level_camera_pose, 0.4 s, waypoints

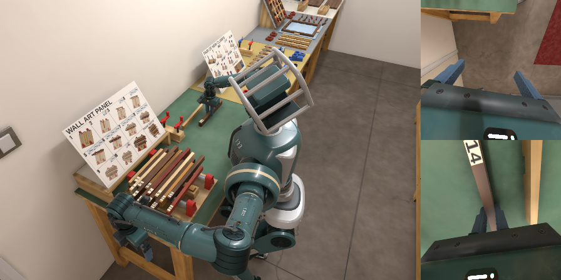R 3 1036 1356, 0 100 0, -87 0 49, 18. L -225 830 412, 0 100 1, 78 0 -63, 110. Base. Camera 1059, 0 68 73, 100 -1 0
R501759589500600500413500549018 L444707353500600501578500437110 B500500500

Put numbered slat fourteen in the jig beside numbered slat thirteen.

R500747584500600500413500549001
